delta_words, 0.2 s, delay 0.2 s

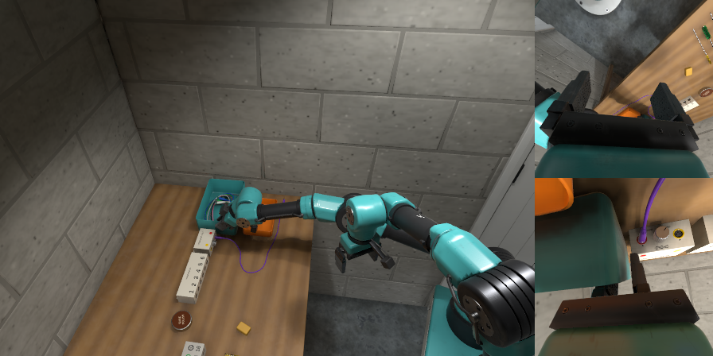R -209 1130 950, -64 76 8, -13 0 -99, 22. L 233 896 613, 3 100 -6, -93 0 -37, 94. Camera 2021, -2 68 73, 100 2 0

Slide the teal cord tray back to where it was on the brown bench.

R right 9 up 21 near 2 tipaway 0 open 3 L right 0
